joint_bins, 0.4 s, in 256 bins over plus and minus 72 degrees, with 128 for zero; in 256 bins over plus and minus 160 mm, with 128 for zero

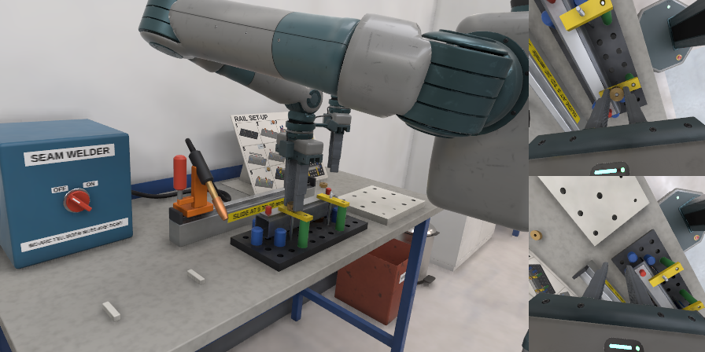R joints 95 47 -99 118 -90 84 26, 531 -228 157, 0 0 -100, -70 71 0, 38. L joints 101 20 -113 123 89 -68 -3, 454 44 120, 0 0 -100, -97 25 0, 29. Torso joints 770. Base. Camera -98 726 444, 67 -69 -28, -71 -71 6

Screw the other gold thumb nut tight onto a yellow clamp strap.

128 128 128 128 128 128 128 76 128 128 128 128 129 128 43 0 128 128 128 128
